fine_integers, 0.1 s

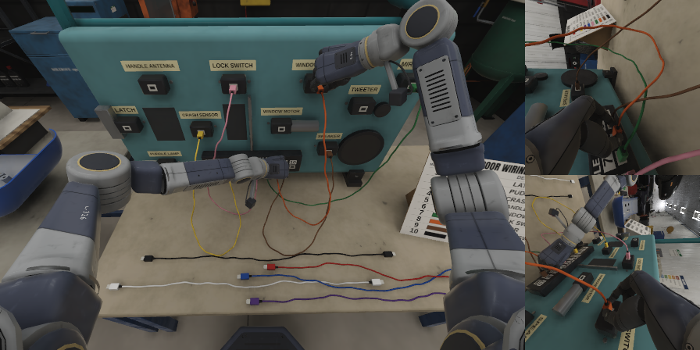R 646 -153 452, 69 2 -73, -6 100 -2, 4, tips 17 33 124, 16 60 125, 6 45 62, -10 43 56, -22 42 51. L 645 -50 132, 71 1 -71, -1 100 0, 4, tips 19 -33 123, 16 -59 125, 7 -45 63, -10 -43 56, -22 -42 51. Base. Head 0 48. Camera 110 -1 710, 67 0 -74, 0 -100 0
64618,-15281,45157,-806,23837,16,397,1669,3330,12422,1617,5958,12540,645,4497,6232,-1008,4262,5596,-2170,4179,5098,64517,-4955,13246,-81,23571,88,398,1855,-3316,12348,1562,-5916,12538,651,-4511,6265,-1041,-4295,5571,-2207,-4168,5108,0,0,0,5,8383

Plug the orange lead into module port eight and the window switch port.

64954,-15246,44888,-699,23763,-23,0,1669,5330,11722,1917,3858,11740,645,4497,6332,-1020,4286,5563,-2101,4093,5179,64739,-4799,12963,318,23667,171,0,1455,-5216,11748,1962,-3816,11639,642,-4524,6327,-1073,-4237,5586,-2165,-4168,5124,11,-4,1,35,8373
